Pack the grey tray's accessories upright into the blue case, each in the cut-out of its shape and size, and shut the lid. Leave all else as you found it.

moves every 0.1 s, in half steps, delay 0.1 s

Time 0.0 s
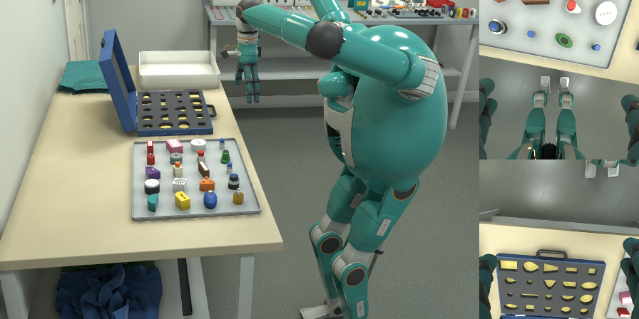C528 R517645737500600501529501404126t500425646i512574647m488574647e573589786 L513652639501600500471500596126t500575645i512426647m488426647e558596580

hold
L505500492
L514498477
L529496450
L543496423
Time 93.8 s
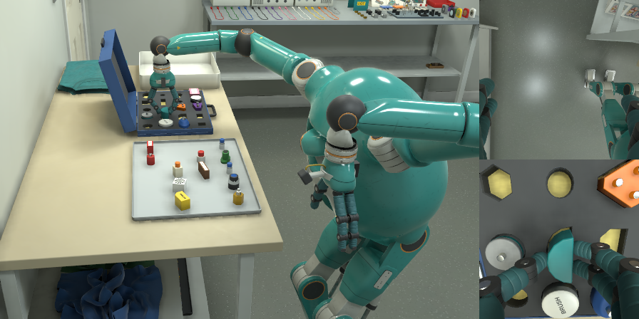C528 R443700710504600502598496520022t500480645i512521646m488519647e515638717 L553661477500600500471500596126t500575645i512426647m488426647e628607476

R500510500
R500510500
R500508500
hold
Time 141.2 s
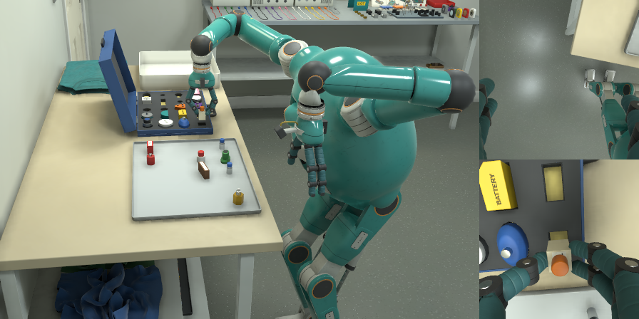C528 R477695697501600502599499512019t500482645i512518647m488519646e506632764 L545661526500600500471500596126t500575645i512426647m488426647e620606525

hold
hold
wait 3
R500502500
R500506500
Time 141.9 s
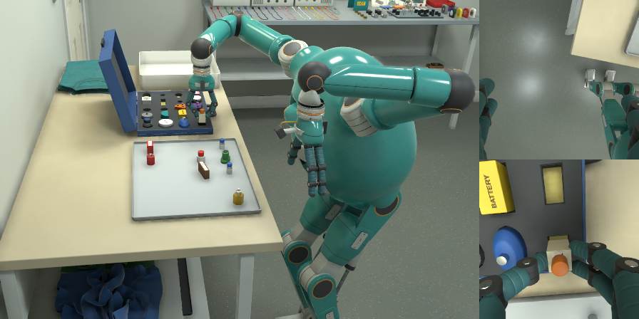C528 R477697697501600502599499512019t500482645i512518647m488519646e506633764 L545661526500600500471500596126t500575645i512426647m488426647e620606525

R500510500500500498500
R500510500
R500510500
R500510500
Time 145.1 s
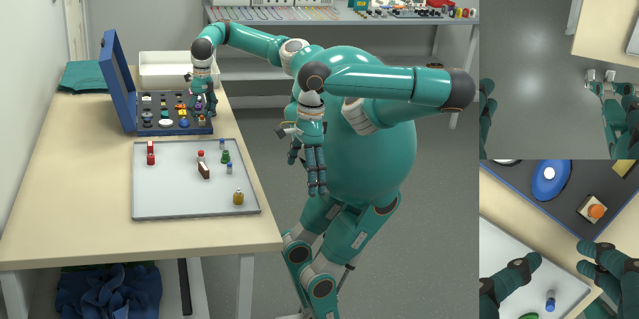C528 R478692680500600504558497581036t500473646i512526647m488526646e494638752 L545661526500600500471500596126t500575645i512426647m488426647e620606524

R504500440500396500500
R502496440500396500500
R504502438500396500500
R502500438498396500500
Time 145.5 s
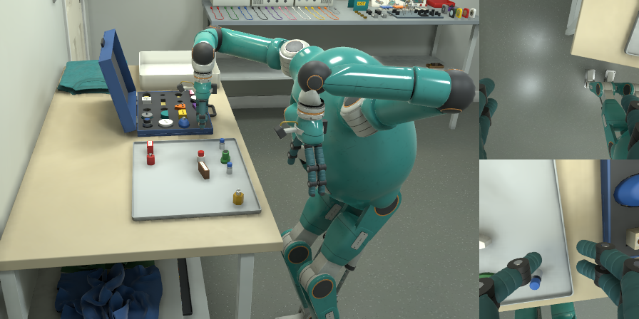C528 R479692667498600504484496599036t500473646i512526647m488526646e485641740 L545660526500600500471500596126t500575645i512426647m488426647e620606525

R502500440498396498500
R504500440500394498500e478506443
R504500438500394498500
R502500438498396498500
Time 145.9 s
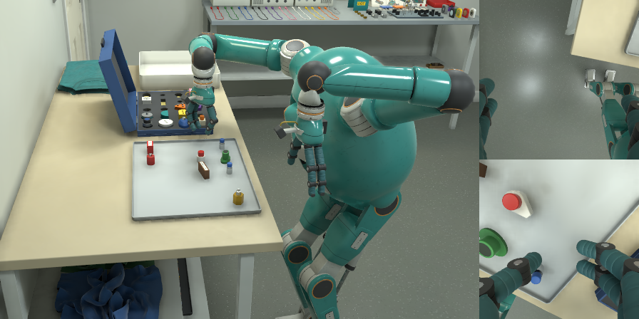C528 R479692653498600502419497559036t500473646i512526647m488526646e480644728 L545660526500600500471500596126t500575645i512426647m488426647e620606525

R502502440498402498500
R502504442498418500500
R502506442498436500500
R503512456500462500500
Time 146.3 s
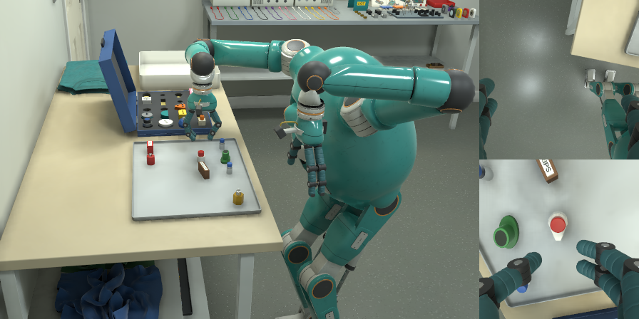C528 R480692639499600500400499492036t500473646i512526647m488526646e476647712 L545661526500600500471500596126t500575645i512426647m488426647e620606525

R502518474500486500500
R501514490
hold
hold
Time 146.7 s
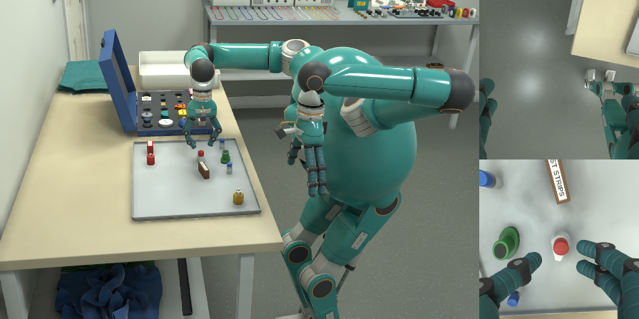C528 R480695635499600501401499485036t500473646i512526647m488526646e476648709 L545661526500600500471500596126t500575645i512426647m488426647e620606525

hold
R498510500
R498522500
R500536500
R500542500
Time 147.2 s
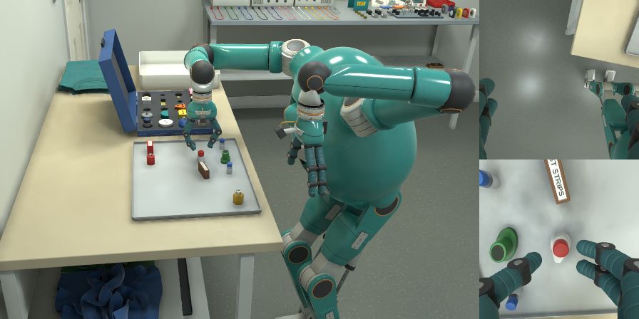C528 R480697635499600501401499486036t500473646i512526647m488526646e476649709 L545661526500600500471500596126t500575645i512426647m488426647e620606525

R500536500
R500524500
R500512500
hold
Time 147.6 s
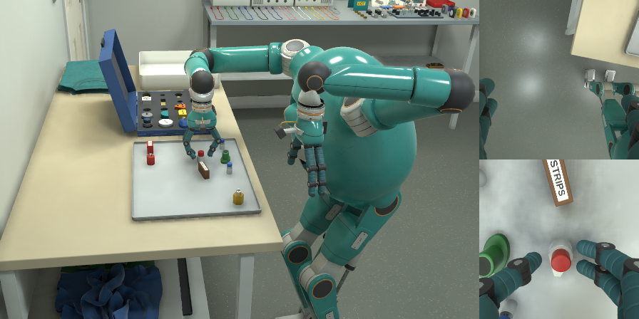C528 R480704635499600501401499486036t500473646i512526647m488526646e476653709 L545661526500600500471500596126t500575645i512426647m488426647e620606525

hold
Rt500504500i500495499m500496500
Rt500505500i500494499m500495500
Rt500505500i500494500
Rt500505500i500495500m500495500
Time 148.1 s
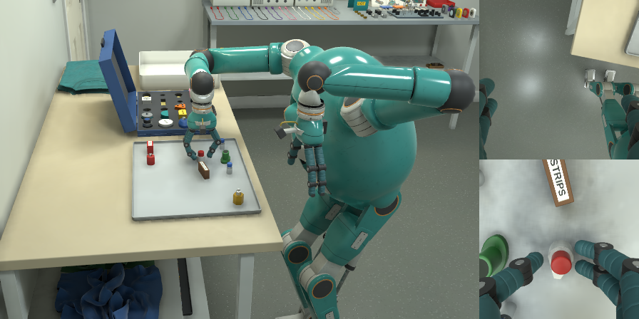C528 R480705635499600500401499486028t500477645i512522646m488522646e476654709 L545661526500600500471500596126t500575645i512426647m488426647e620606525

Rt500505500i500495500m500495500
Rt500505500i500495500
Rt500500499i500499500m500495500
Rt500502499i500498499m500499500
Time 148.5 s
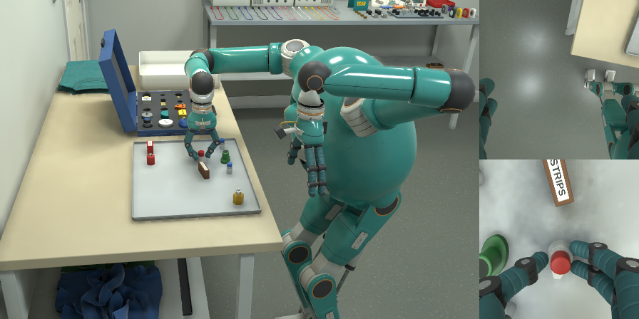C528 R480705635499600500401499486021t500481646i512519647m488518647e476654709 L545661526500600500471500596126t500575645i512426647m488426647e620606525

Rt500506498i500496498m500497499
Rt500510497i500494498m500496498
Rt500510497i500493498m500494498
hold
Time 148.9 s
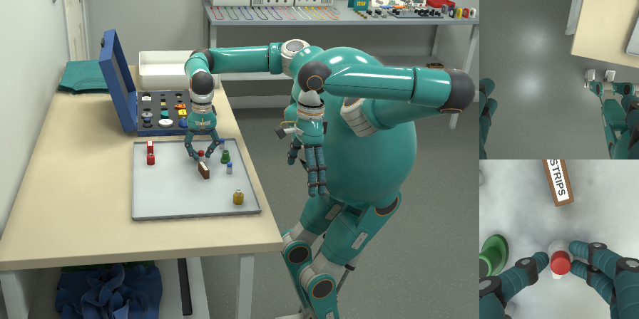C528 R480705635499600500401499486019t500482645i512518647m488518647e476654709 L545661526500600500471500596126t500575645i512426647m488426647e620606525

Rm500494498
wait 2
R500484502
R498466506
R493442522500506500500
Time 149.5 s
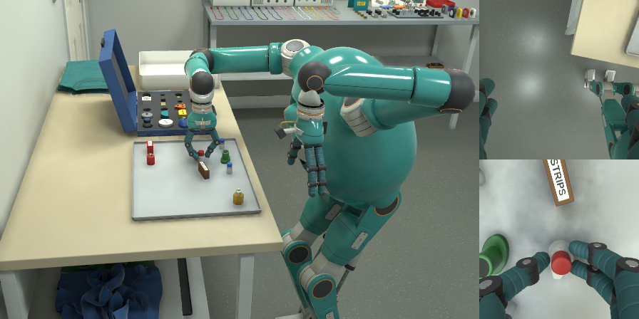C528 R480703635499600500401499486019t500482645i512518647m488518646e476652710 L545661526500600500471500596126t500575645i512426647m488426647e620606525

R489430547500518498500
R483436579500538498500
R477454606502560498500
R474472618502576498500e535466610
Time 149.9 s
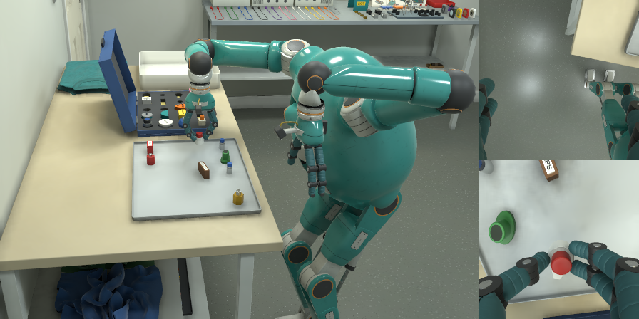C528 R478691645499600500400499500019t500482645i512518647m488518646e477646719 L545661526500600500471500596126t500575645i512426647m488426647e620606525

R472484622504582498500
R472492622504584500500
R472498624502586500500
R472500624502588500500
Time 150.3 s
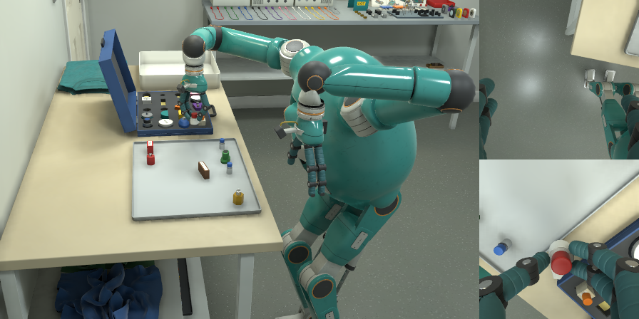C528 R472687671500600501417500556019t500482645i512518647m488518646e487640743 L545661526500600500471500596126t500575645i512426647m488426647e620606525

R472500624504586498500
R472500622504586498500
R470500622502586500500
R470500622502586502500
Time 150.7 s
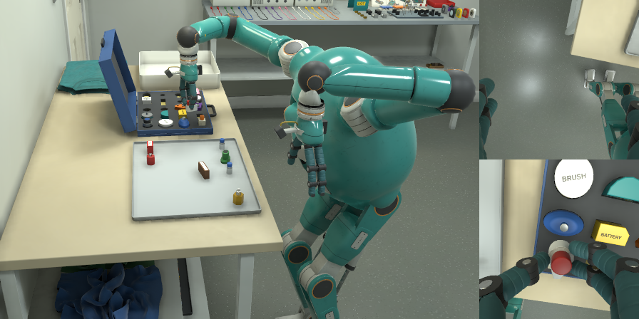C528 R465687701502600502477499597019t500482645i512518647m488518646e507631764 L545661526500600500471500596126t500575645i512426647m488426647e620606525

R472500624504586502500
R472500624504586500500
R472500624504586500500
R470500624504586502500
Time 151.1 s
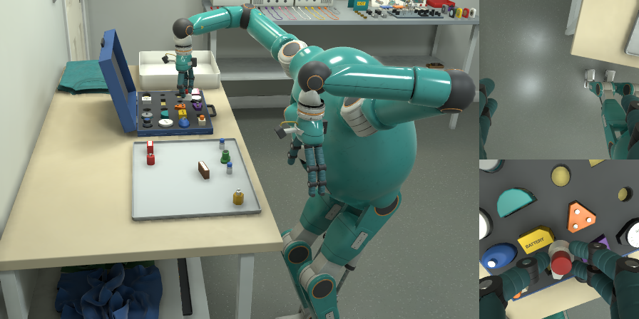C528 R459687728503600502540497592019t500482645i512518647m488518646e519625771 L545661526500600500471500596126t500575645i512426647m488426647e620606525

R472502622502584502500
R472510620502576502500
R474518616504566502500
R478530596504546502500
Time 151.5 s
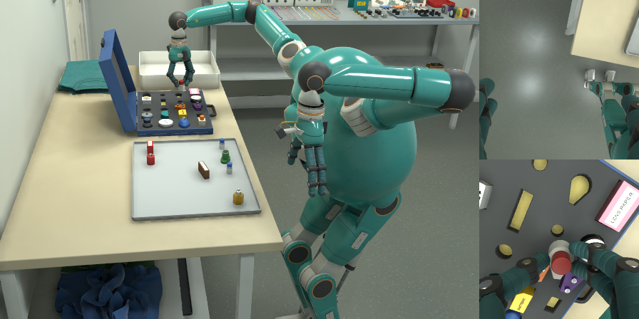C528 R454688751503600502581496558019t500482645i512518647m488518646e523623772 L545661526500600500471500596126t500575645i512426647m488426647e620606525

R485540569502524500500
R491540539502510500500
R497534516
R498518504
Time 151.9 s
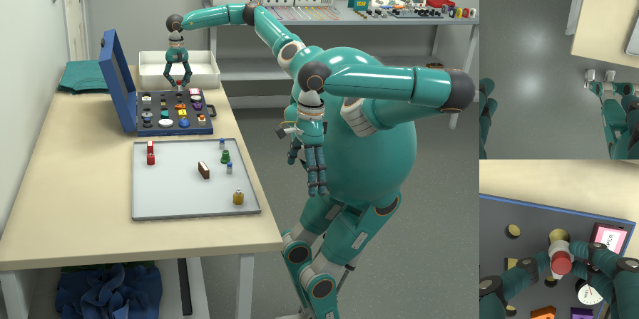C528 R450696767504600502593496537019t500482645i512518647m488518646e521625772 L545661526500600500471500596126t500575645i512426647m488426647e620606525

hold
R500500500
hold
hold
R500504500
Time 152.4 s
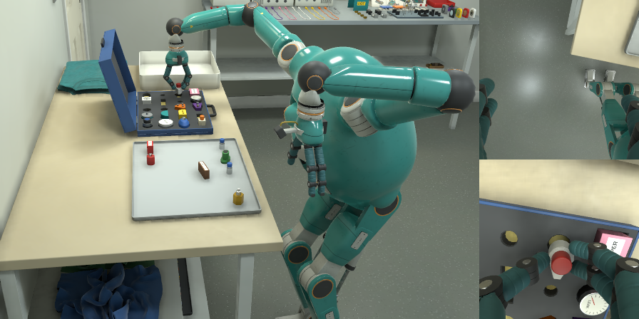C528 R450697767504600503593496537019t500482645i512518647m488518646e521626772 L545661526500600500471500596126t500575645i512426647m488426647e620606525

R500508500500500502500
R500510500
R500508500
R498508498
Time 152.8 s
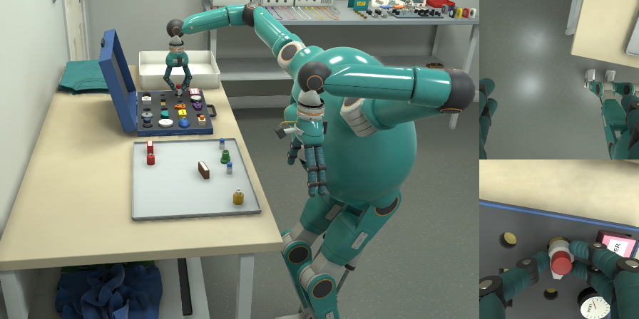C528 R450699767503600503593496537019t500482645i512518647m488518646e521626772 L545661526500600500471500596126t500575645i512426647m488426647e620606525

R498510500
R500510500500502500500
R502510500
R500510500
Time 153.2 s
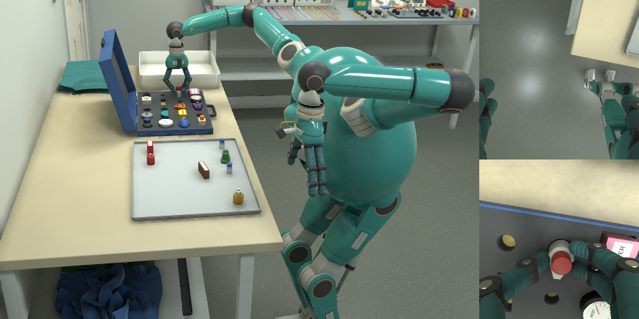C528 R450701767503600503593496537019t500482645i512518647m488518646e521626772 L545661526500600500471500596126t500575645i512426647m488426647e620606525

R500510500
R500510500
R500508500
R500506500
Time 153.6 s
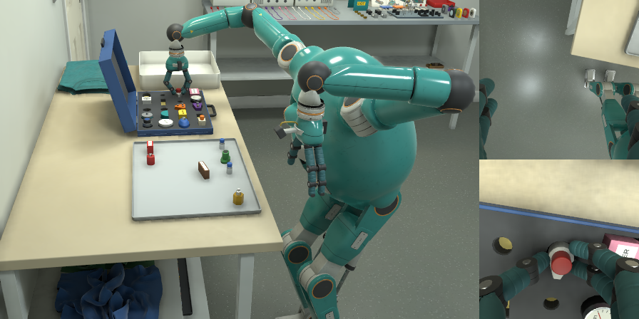C528 R450703767503600503593496537018t500482645i512518647m488518646e521627772 L545661526500600500471500596126t500575645i512426647m488426647e620606525

Rt500507498m500493498
hold
hold
R500500500500500500500
hold
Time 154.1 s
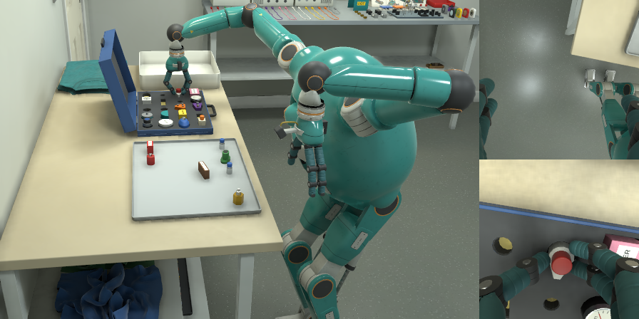C528 R450703767502600503593497537018t500482645i512518647m488518646e521627772 L545661526500600500471500596126t500575645i512426647m488426647e620606525

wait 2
Rt500505499i500496499m500496499
R500502498t500501500i500499500m500499500
Rt500499500i500501500m500501500
Rt500497500i500502500m500502500
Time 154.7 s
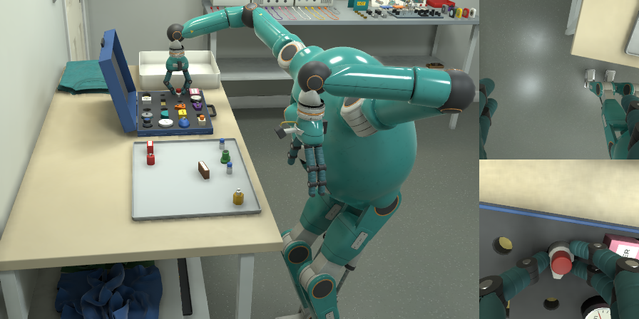C528 R450703767502600503593497536020t500481646i512519647m488518647e521627772 L545661526500600500471500596126t500575645i512426647m488426647e620606525

Rt500496500i500503500m500503500
Rt500493500i500506500m500506500
Rt500490500i500507499m500508499
Rt500490500i500504499
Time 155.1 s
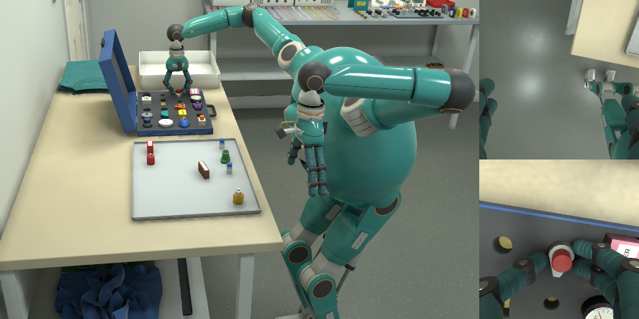C528 R450703767502600503593497536028t500478645i512523647m488522647e521627772 L545661526500600500471500596126t500575645i512426647m488426647e620606525

Ri500502500m500503500
R500502500t500495500
R500496500
R500480498t500498501
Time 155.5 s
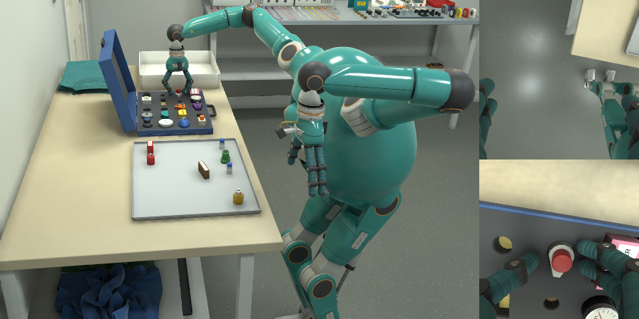C528 R450703767502600503593497537040t500469645i512527647m488527647e521627772 L545661526500600500471500596126t500575645i512426647m488426647e620606525

R503462486t500501501
R513450457t500504501
R523452424t500504500
R531468396500502500500
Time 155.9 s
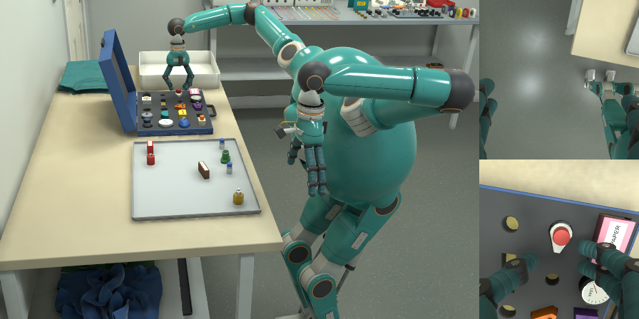C528 R452695761502600503593497536039t500471646i512527647m488527647e523624772 L545660526500600500471500596126t500575645i512426647m488426647e620606525

R536484383498504498500
R538494377498504498500
R538500375498506500500
R536502375498506500500
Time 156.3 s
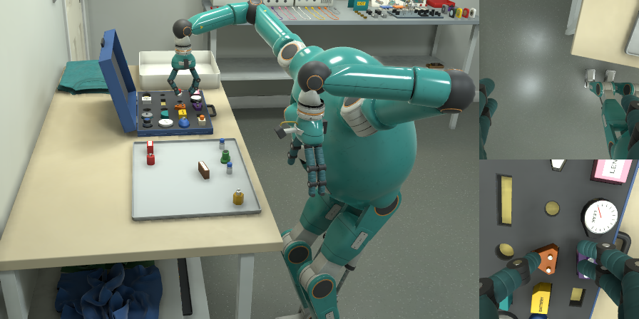C528 R461692732502600503594498533037t500472646i512527647m488527647e522624772 L545661526500600500471500596126t500575645i512426647m488426647e620606525

R536500377498506500500
R538500377498506500500
R538500375500506498500e431540465
R538502375500506498500
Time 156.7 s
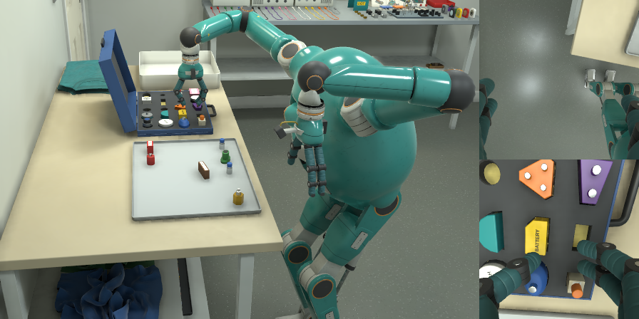C528 R469692706501600503596498529037t500472646i512527647m488527647e509632767 L545660526500600500471500596126t500575645i512426647m488426647e620606525

R536500377498506500500
R538502377498508500500
R538500377498508500500
R538500377500506500500
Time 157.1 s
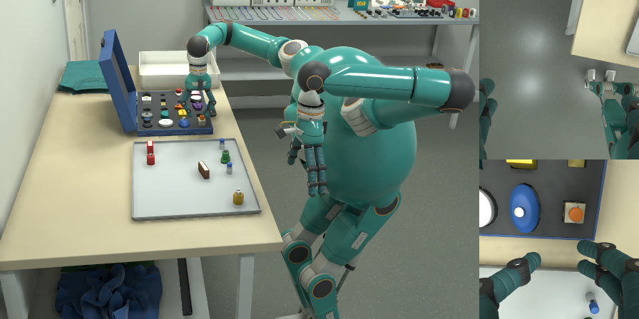C528 R476692679500600502597499525037t500472646i512527647m488527647e492642751 L545661526500600500471500596126t500575645i512426647m488426647e620606524

R538500375500506498500
R536500375498506500500
R536500377498506500500e454510379
R538500377498506500500e463504374
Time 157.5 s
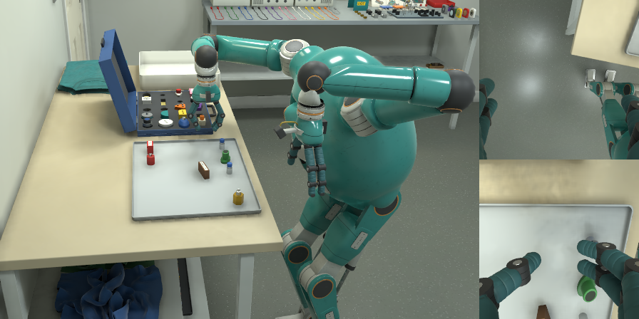C528 R484692653500600502598499521037t500472646i512527647m488527647e479647725 L545661526500600500471500596126t500575645i512426647m488426647e620606524

R538500377498506500500e476484375
R538500377500506500500e486478375
R536498377498506500500e498484374
R538502377498506500500
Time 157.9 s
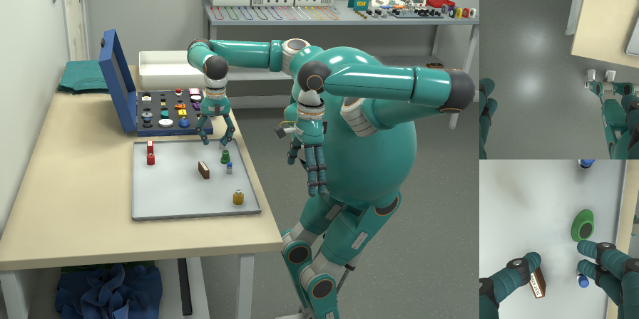C528 R492692626500600502599500516037t500472646i512527647m488527647e476644697 L545661526500600500471500596126t500575645i512426647m488426647e620607525

R538498377498506502500
R538500377498506502500
R536500377498504500500
R536500377498504500500
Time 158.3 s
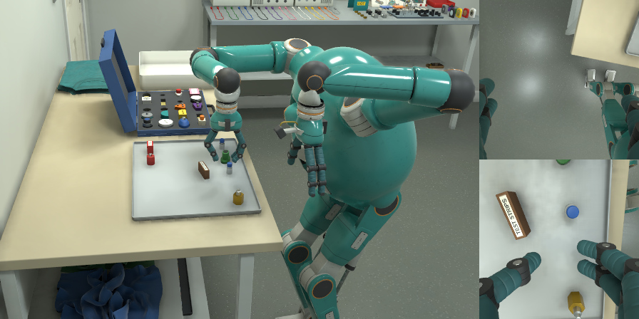C528 R499692603499600502599501512037t500472646i512527647m488527647e479643677 L545661526500600500471500596126t500575645i512426647m488426647e620606525

R534502385
R529504402498502502500
R521508424
R513514453
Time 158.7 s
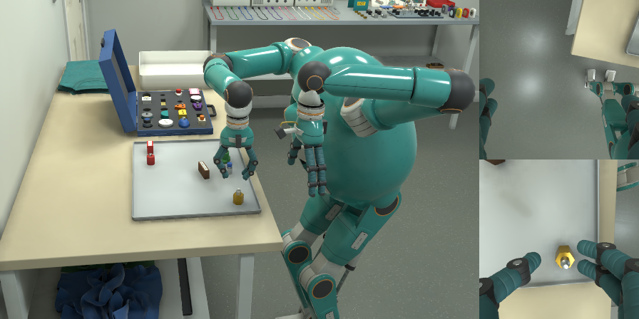C528 R507692580498600502599501510037t500472646i512527647m488527647e491641654 L545661526500600500471500596126t500575645i512426647m488426647e620606525

R504516476
R499510492
R500504498
hold
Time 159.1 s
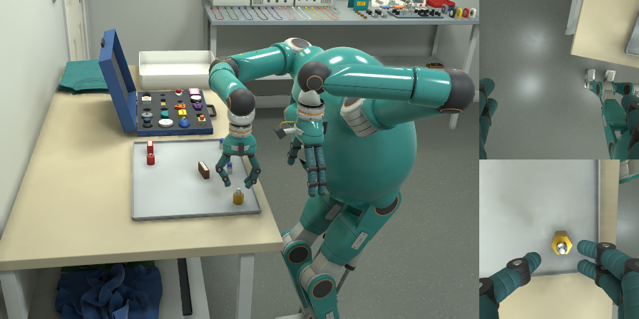C528 R508695575498600501599502510037t500472646i512527647m488527647e496642648 L545661526500600500471500596126t500575645i512426647m488426647e620606525

hold
R500510500
R500520500
R500534500
R500542500
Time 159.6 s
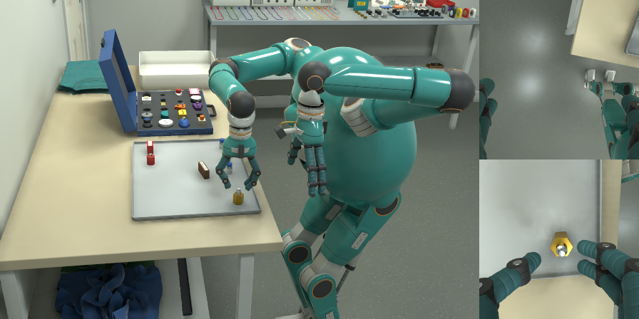C528 R508697575498600501599502510037t500472646i512527647m488527647e496643648 L545661526500600500471500596126t500575645i512426647m488426647e620606525

R500536500
R500522500
R500510500
hold
